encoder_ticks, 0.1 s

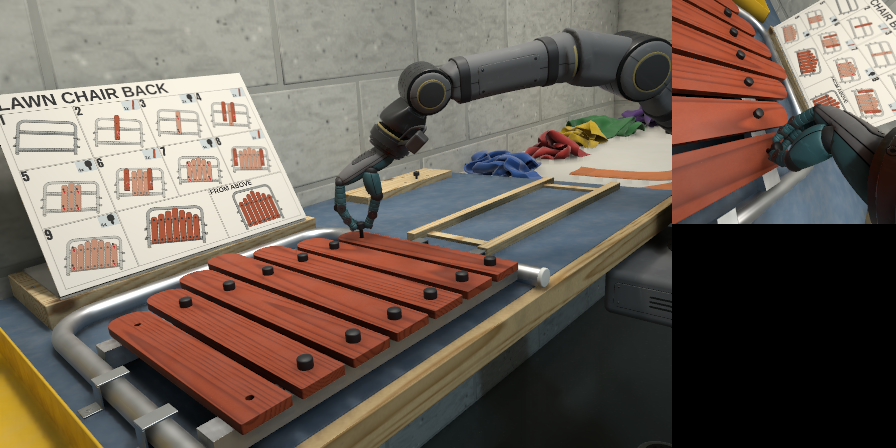R joints -68 44 -19 54 -1 49 23, 407 513 64, 0 -1 -100, 81 58 -1, 8, tips 13 28 104, 20 50 105, 5 49 105. Torso joints 428. Base. Camera -163 1063 289, 72 -64 -27, -68 -73 -10
1276,2552,1836,2658,2041,2607,2307,8,13,28,104,20,50,105,5,49,105,428,0,0,2048

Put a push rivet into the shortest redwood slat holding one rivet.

1273,2547,1835,2674,2040,2595,2309,0,13,34,102,19,46,104,5,44,103,428,0,0,2048
